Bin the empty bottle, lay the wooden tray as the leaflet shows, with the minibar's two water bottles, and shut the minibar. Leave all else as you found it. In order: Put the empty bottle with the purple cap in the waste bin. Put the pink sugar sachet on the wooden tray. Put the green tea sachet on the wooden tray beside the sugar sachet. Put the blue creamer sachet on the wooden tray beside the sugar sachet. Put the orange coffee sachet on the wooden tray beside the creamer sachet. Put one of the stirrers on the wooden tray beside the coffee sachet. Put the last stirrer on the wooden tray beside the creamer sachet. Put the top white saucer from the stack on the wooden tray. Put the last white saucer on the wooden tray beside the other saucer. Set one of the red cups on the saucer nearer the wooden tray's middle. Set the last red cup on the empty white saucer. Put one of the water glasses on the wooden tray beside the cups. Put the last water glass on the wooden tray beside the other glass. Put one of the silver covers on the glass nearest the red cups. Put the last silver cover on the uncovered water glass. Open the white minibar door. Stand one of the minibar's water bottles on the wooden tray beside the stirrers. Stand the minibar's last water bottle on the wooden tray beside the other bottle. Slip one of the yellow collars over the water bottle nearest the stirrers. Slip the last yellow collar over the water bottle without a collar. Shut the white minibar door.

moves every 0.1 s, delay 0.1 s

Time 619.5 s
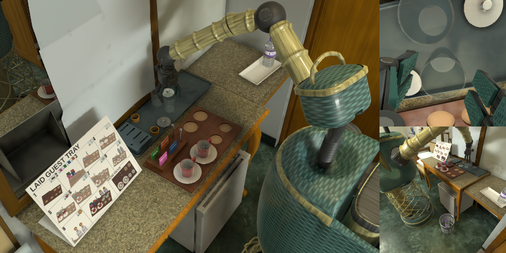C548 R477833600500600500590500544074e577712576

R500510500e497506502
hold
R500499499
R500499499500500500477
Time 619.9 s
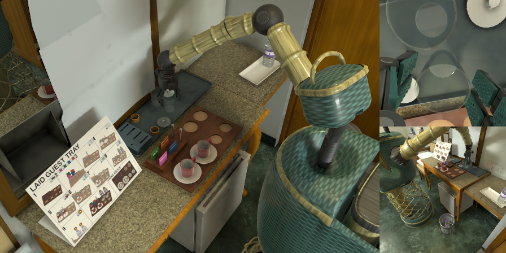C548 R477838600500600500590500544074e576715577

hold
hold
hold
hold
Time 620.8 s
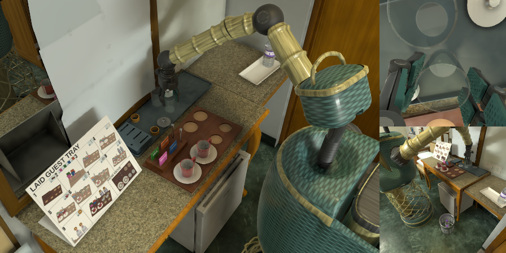C548 R477837600500600500590500544057e576715577

R524476478500508500500e520469492
R535487467500512499500e523467491
R541495463500514499500e523467488
R541497463500514499500e520468485
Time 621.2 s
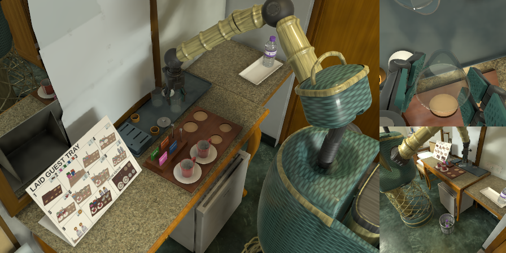C548 R487829591499600500594500533057e584702573

R542498462500515499500e518469483
R541498462499515499500
R541499462499514499500
R541498463500514499500e511470477
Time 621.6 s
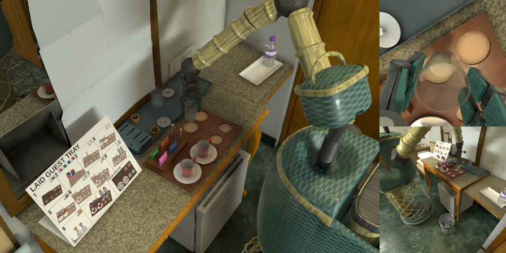C548 R505829575499600501599501512057e592688566

R542498462500515499500
R539498464499514499500
R531499471499511500500e505480479
R522499480500507500500e504487485
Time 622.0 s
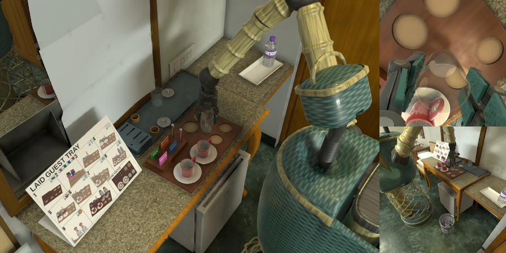C548 R524828558500600500599500490057e596675554

R512499490500504499500
R503499497
hold
hold
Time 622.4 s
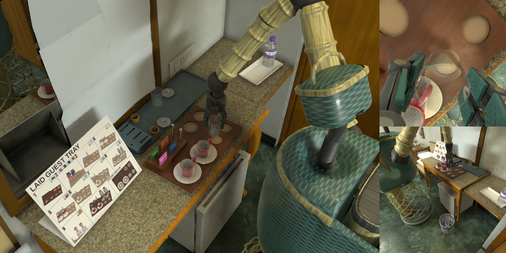C548 R530828553500600500598500483057e597671550

hold
hold
R503508496
R506516494
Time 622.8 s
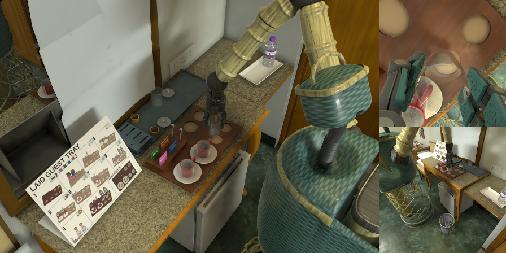C548 R530828553500600500599500483057e597671550

R505516495
R503511498
R502508499
R500508499500500500517
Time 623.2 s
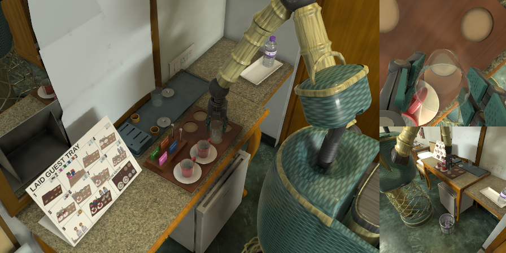C548 R532835551500600500599500483057e591673549

R500505499
R500501500
R500499500
hold
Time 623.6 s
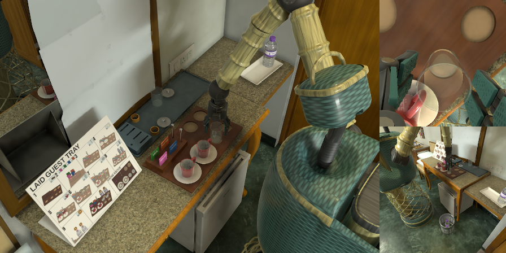C548 R532837551500600500599500483074e589674549

hold
hold
R500486500e515495501
R498472501500499500500e527490501
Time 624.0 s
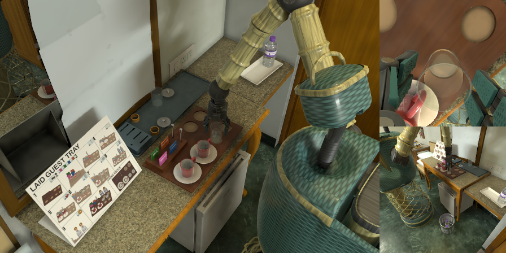C548 R532836551500600500599500483074e589674549

R490470508501496500500e525493504
R479477518502491501506
R468488527502487501500
R463496532503485501500e494518519
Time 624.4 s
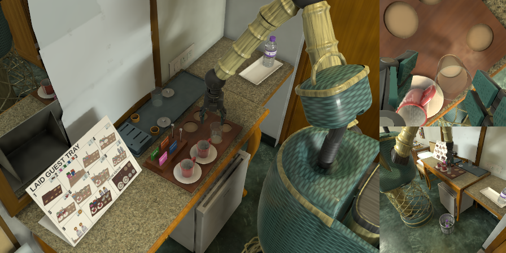C548 R525825557499600502600501493079e599671551

R461499532503483501500
R461499533503483502500
R461499533504483502500e489521517
R461499532504483502500e488523517
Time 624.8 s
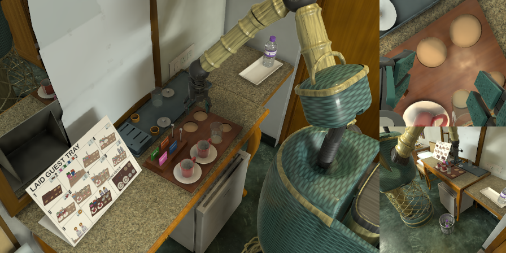C548 R508824571497600506598502517080e595680560

R461500533504483502500e487523516
R461500533504483502500e487524516
R461499532504483502500e487525515
R461499532504483502500e486526514
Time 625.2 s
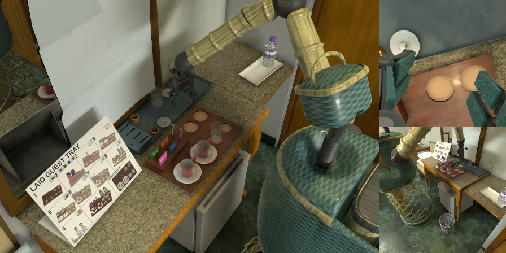C548 R491823586493599510590502543080e590691567

R461499533504482502500
R461500532504483502500
R461500531504484502500e483528511
R463499530504484502500
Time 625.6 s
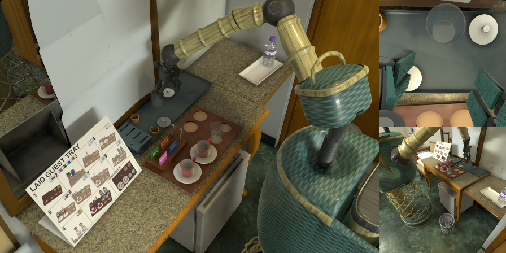C548 R474823600488599512576501565080e583702573

R471500525503487502500
R479500517502491502500
R488499507
hold
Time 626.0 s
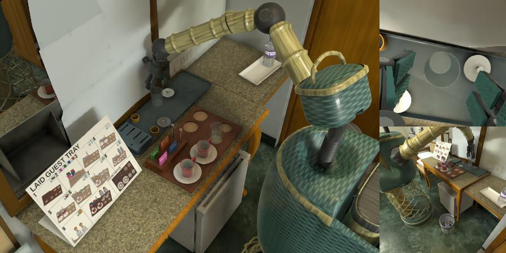C548 R463822610484598513564500577080e577713576

hold
hold
hold
hold
hold
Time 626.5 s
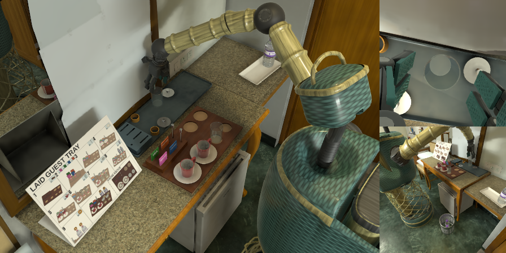C548 R462822610484598513564500577080e576713576

R500500499
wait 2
R500500500
hold
R499506501499498499494
R498517502498496497500
R497525503498496496500e491523506
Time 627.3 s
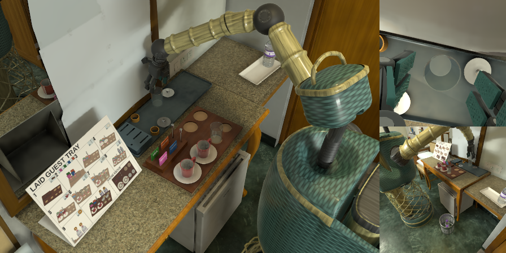C548 R462824610485598512563500578075e576714577

R498525502498497498500
R500521500
R500517500500500500500
R499512499
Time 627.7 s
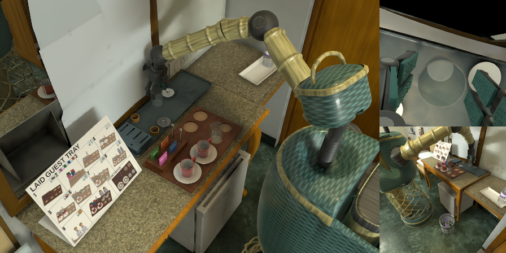C548 R462835611487599509560500580074e573723579

R500507499
hold
hold
R500499500500500500477
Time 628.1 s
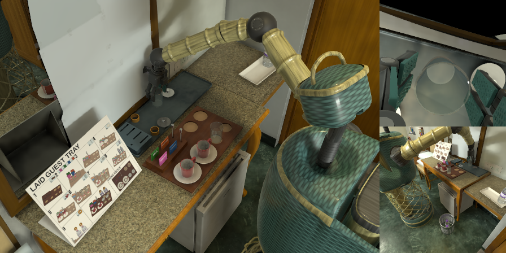C548 R462838611487599509560500580074e571724579

hold
hold
hold
hold
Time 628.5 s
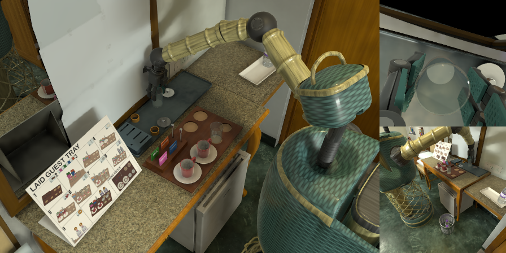C548 R462837611488599509560500580057e571724579

hold
R500500499500500500493
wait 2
R505486497500502500500
R512474493500505500504
R526475486500511500500e522469496
R540486479500516500500e526465495
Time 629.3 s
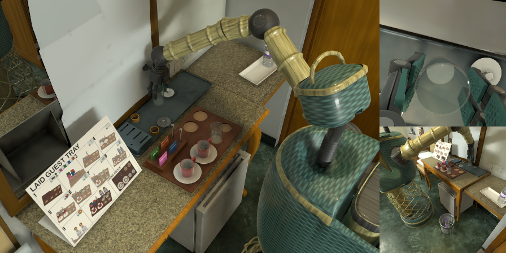C548 R464832610488599510563500578057e574719578

R546495477500518500500e525463491
R549498477500519499500e522464488
R547498476499518499500e519467487
R546498476499518499500e516467484
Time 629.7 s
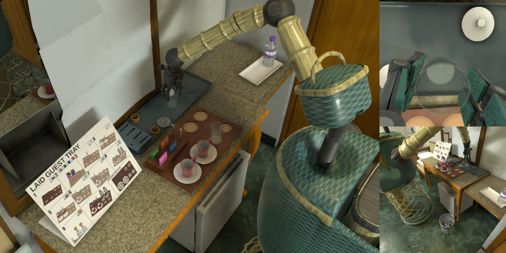C548 R483829600490599513581500559057e585703574

R547499476500519499500e514468482
R546499476500519499500e513470480
R546498477500519499500e511471479
R546498477500519499500e509472477
